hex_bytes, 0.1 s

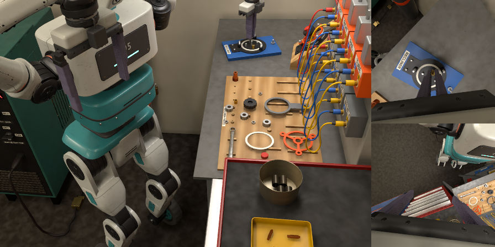R -222 504 698, 0 100 0, 63 0 77, 128. L 233 894 1592, 0 100 0, 67 0 75, 12. Base. Camera 954, -5 66 75, 100 7 0

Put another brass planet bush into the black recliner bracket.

8008008008008008000008007FF819800800800FFF800800800
